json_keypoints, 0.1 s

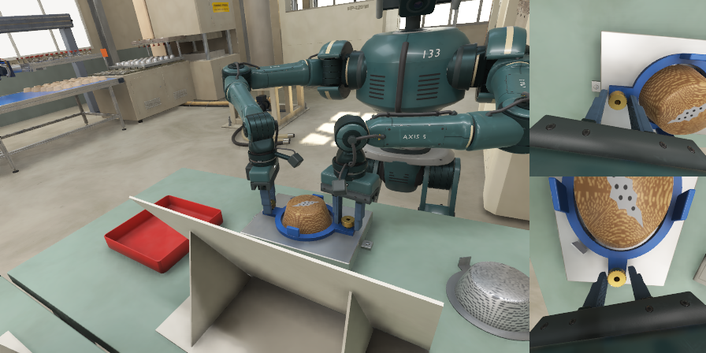R 486 -240 59, 0 1 -100, 96 29 0, 37. L 484 -36 60, 0 -1 -100, -15 -99 1, 37. Base. Camera 1037 129 478, -74 -50 -45, -51 85 -11
{"right": {"points": [485.6, -241.3, 178.9, 458.2, -248.3, 58.9, 512.9, -231.5, 59.0]}, "left": {"points": [483.4, -35.0, 179.9, 479.6, -64.5, 60.2, 488.1, -8.0, 59.7]}, "base": [0.0, 0.0, 0.000]}

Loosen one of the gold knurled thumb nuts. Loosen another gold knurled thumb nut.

{"right": {"points": [484.9, -241.1, 179.0, 457.4, -234.7, 58.9, 513.6, -245.1, 59.1]}, "left": {"points": [484.3, -35.1, 179.9, 467.3, -59.4, 60.2, 501.0, -13.3, 59.6]}}
